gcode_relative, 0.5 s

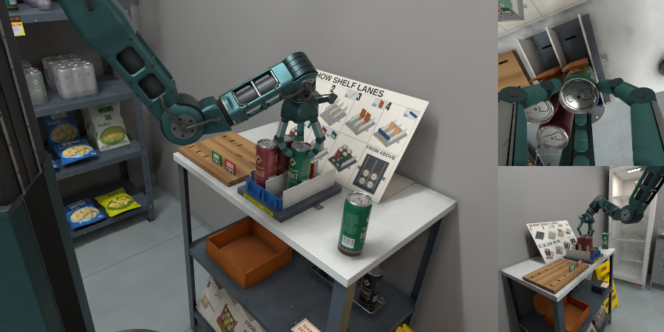R 541 141 159, 10 7 -99, -24 -97 -9, 52, tips 0 -39 152, 30 17 153, -26 15 152. Base. Camera 315 -748 600, 9 87 -48, 100 -10 2

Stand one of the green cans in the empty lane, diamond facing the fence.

G91 G1 X0.0 Y0.0 Z0.0 A0.0 B0.0 C0.0 S56.1
M100 (thumb) 0.0 2.2 0.0
M100 (index) -1.3 -1.3 0.2
M100 (middle) -0.3 0.6 0.1
